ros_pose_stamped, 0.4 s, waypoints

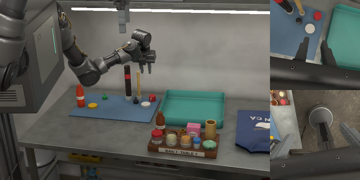R 385 33 656, 0 0 -100, 0 -100 0, 110. L 404 677 229, 5 34 -94, 99 -15 0, 28. Base. Camera 531 -1203 1004, -9 90 -42, 100 8 -5
right_pose: {position: {x: 0.3852, y: 0.0327, z: 0.6565}, orientation: {x: 1.000, y: 0.000, z: 0.000, w: 0.000}}
right_gripper: {position: 0.1100}
left_pose: {position: {x: 0.4039, y: 0.6771, z: 0.2288}, orientation: {x: -0.748, y: -0.640, z: -0.133, w: 0.112}}
left_gripper: {position: 0.0283}
base: {forward: 0.0000, left: 0.0000, turn_left: 0.000}

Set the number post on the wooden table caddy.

right_pose: {position: {x: 0.3851, y: 0.0328, z: 0.6565}, orientation: {x: 1.000, y: 0.000, z: 0.000, w: 0.000}}
left_pose: {position: {x: 0.3645, y: 0.7596, z: 0.2161}, orientation: {x: -0.658, y: -0.738, z: -0.099, w: 0.111}}
base: {forward: 0.0002, left: 0.0000, turn_left: 0.000}
